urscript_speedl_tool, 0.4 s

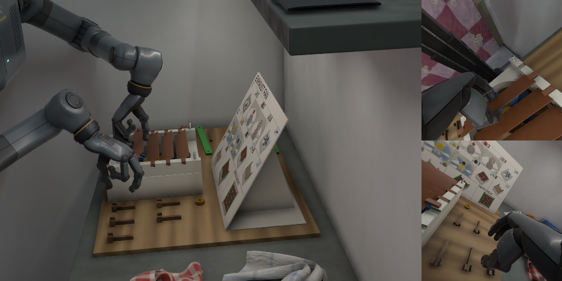R -246 619 1359, 1 100 -1, 98 -1 -20, 45, tips 17 16 123, 26 77 125, 6 77 124, -13 41 66. L -235 604 1613, 28 96 -1, 96 -28 7, 28, tips 17 -24 123, 25 -68 124, 6 -70 125, -14 -43 56. Base. Camera 741, -2 36 93, 100 5 0

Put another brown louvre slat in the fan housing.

speedl(in_tool([0.000, 0.000, 0.000, 0.00, 0.00, 0.00]), a=5) # right
rq_move(136) # right
set_thumb([0.000, 0.000, 0.000]) # right
set_index([0.000, 0.000, 0.000]) # right
set_middle([0.000, 0.000, 0.000]) # right
set_ring([0.000, 0.000, 0.000]) # right
speedl(in_tool([0.001, -0.012, 0.033, 0.03, 0.03, 0.01]), a=5) # left
rq_move(219) # left
set_thumb([0.000, 0.000, 0.000]) # left
set_index([0.000, 0.000, 0.000]) # left
set_middle([0.000, 0.000, 0.000]) # left
set_ring([0.000, 0.000, 0.000]) # left
set_base([0.000, 0.000, 0.000])
